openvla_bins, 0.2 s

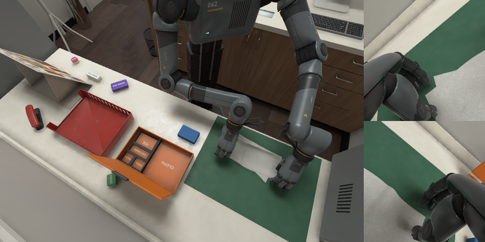R 203 130 783, 7 45 89, -46 81 -37, 38, tips 17 20 123, 26 74 125, 6 75 125, -15 75 121. L 396 224 724, 4 46 89, 48 -79 38, 39, tips 17 -19 123, 26 -75 125, 6 -75 125, -15 -75 121. Base. Camera 800, -5 -45 -89

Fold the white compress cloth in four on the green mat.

127 133 136 128 128 128 105 128 128 128 128 128 128 128 128 128 128 128 128 128 132 136 128 128 128 104 128 128 128 128 128 128 128 128 128 128 128 128 128 128 128
